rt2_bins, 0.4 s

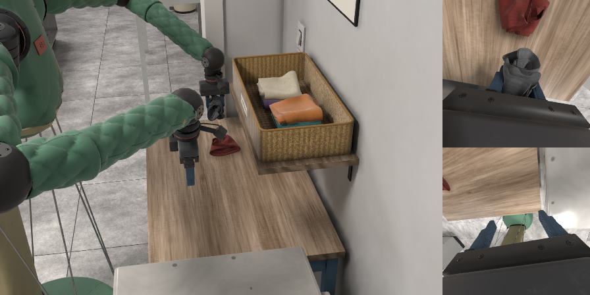R 533 -353 1093, 0 25 -97, 0 -97 -25, 90. L 676 342 892, 0 -5 -100, -100 -1 0, 41. Base. Camera 495 -1550 1871, 9 85 -52, 99 -12 -3

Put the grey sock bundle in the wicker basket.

0 128 128 128 128 128 128 47 127 129 128 128 128 128 161 128 128 128
